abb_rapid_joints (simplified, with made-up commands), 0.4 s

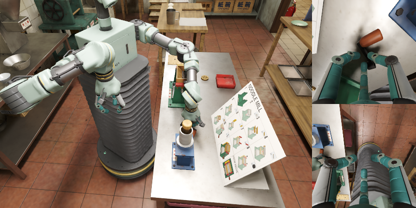R joints 121 66 -91 123 -113 134 8, 352 -323 312, 0 1 -100, -100 -5 0, 40, tips 0 -28 146, 24 14 147, -24 14 146. L joints 88 -2 -108 59 -116 97 -54, 563 -11 35, -1 14 -99, 7 -99 -14, 22, tips 0 19 147, 17 -9 147, -17 -10 147. Torso joints 366. Base. Camera 819 -670 853, -43 58 -69, 82 57 -3
T_ROB_R: MoveAbsJ [121.3,65.8,-90.9,122.5,-113.4,133.8,7.7], v10, fine, tool0;
T_ROB_R: g_MoveTo 39.9;
T_ROB_R: Set_thumb [0.0,-28.1,146.1];
T_ROB_R: Set_index [24.3,13.5,146.7];
T_ROB_R: Set_middle [-24.0,14.3,146.3];
T_ROB_L: MoveAbsJ [87.6,-2.0,-107.5,59.0,-116.3,97.5,-54.3], v10, fine, tool0;
T_ROB_L: g_MoveTo 22.2;
T_ROB_L: Set_thumb [0.0,18.6,146.7];
T_ROB_L: Set_index [16.6,-9.5,146.6];
T_ROB_L: Set_middle [-16.9,-9.7,146.8];
Set_torso [365.9];
Set_base [0.0,0.0,0.0];

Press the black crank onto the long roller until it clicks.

T_ROB_R: g_MoveTo 40.0;
T_ROB_R: Set_thumb [0.0,-27.6,145.3];
T_ROB_R: Set_index [24.8,12.9,146.1];
T_ROB_R: Set_middle [-23.5,14.8,146.4];
T_ROB_L: MoveAbsJ [85.9,-2.4,-107.9,58.1,-116.8,96.0,-53.9], v40, fine, tool0;
T_ROB_L: g_MoveTo 20.2;
T_ROB_L: Set_thumb [0.0,16.7,146.7];
T_ROB_L: Set_index [14.6,-8.5,146.5];
T_ROB_L: Set_middle [-14.8,-8.6,146.7];
